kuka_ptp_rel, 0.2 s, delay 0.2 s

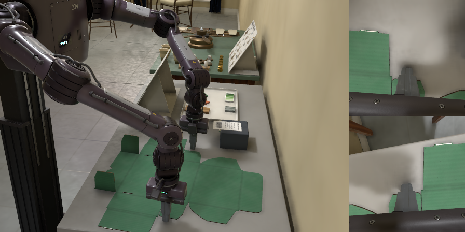R joints 74 21 -112 52 -58 4 28, 567 -200 798, -1 0 -100, -99 -14 1, 0. L joints 74 34 -111 73 -57 -4 48, 508 228 796, 0 0 -100, 99 14 0, 0. Torso joints 819. Base. Camera 885 -995 1546, -32 84 -44, 93 36 2

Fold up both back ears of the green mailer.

R: PTP_REL {A1 -0.04, A2 -0.14, A3 -0.03, A4 -0.26, A5 -0.01, A6 0.12, A7 -0.08}
R: GRIP(1.4)
L: PTP_REL {A1 -0.03, A2 -0.12, A3 0.00, A4 -0.18, A5 -0.02, A6 0.07, A7 -0.04}
